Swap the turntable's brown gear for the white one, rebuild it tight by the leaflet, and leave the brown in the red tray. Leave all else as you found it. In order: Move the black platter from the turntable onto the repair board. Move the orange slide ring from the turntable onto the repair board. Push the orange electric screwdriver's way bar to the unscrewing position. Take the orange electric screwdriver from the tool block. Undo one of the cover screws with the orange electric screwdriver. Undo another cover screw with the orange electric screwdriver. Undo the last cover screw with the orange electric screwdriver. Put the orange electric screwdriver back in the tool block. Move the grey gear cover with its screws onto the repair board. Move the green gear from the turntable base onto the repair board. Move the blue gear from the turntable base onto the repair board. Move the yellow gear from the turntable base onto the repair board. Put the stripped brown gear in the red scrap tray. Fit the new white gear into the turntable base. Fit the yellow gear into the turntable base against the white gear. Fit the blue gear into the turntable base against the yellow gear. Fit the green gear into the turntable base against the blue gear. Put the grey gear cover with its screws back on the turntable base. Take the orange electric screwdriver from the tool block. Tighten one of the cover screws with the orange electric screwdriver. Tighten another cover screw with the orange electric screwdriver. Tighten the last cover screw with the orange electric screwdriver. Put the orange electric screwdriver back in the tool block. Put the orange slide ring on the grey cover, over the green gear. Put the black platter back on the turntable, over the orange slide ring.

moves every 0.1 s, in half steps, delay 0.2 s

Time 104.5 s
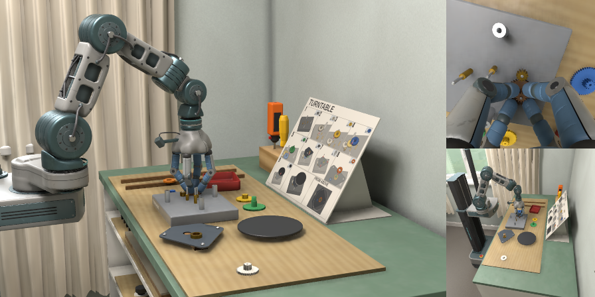C513 R478634721500600500525500597012t500485658i516500658m500516657r479500658e427528690

Rt500504498i493500497m500495498r506500498
Rt500508496i488500495m500491495r511500496
Rm500490494r510500496
hold
Rr505500497
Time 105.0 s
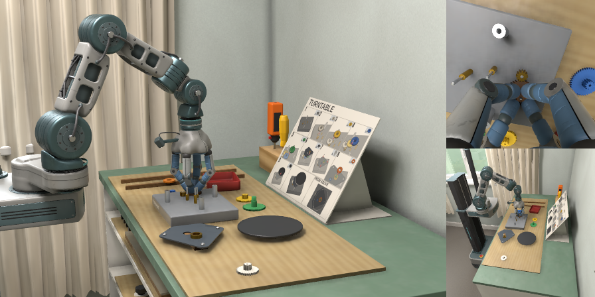C513 R478634721500600500525500597010t500487657i514500657m500515657r485500656e427528690

Ri490500495
Rt500506497i492500496m500492496r503500498
hold
R500498500
R500486500
R500472500
R502456502
R503448508
R511456527i491500496m500491496r505500498
